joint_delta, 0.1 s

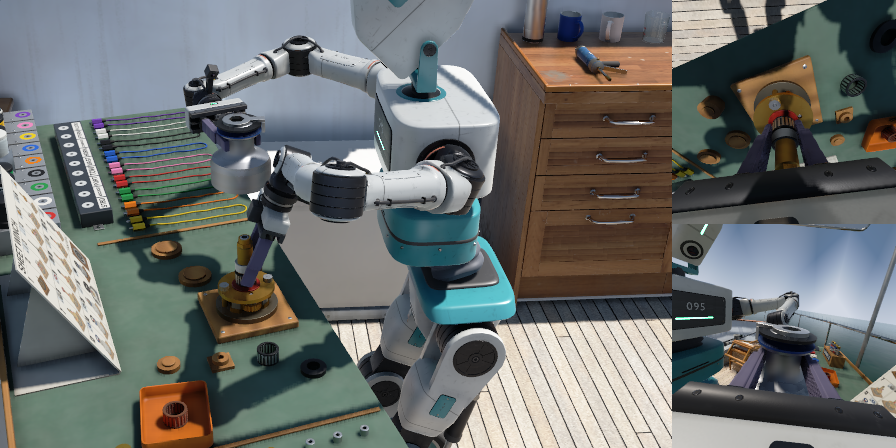R joints 93 46 -98 84 3 73 -96, 437 -43 307, -35 94 -2, 94 35 0, 58. L joints 112 38 -113 127 -104 73 -86, 436 141 98, 37 2 -93, -5 100 0, 41. Torso joints 362. Base. Camera 460 1716 1116, -11 -86 -50, -99 12 2

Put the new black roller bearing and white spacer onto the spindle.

R499501501501503500499490 L498498499499497499502518 B500500500
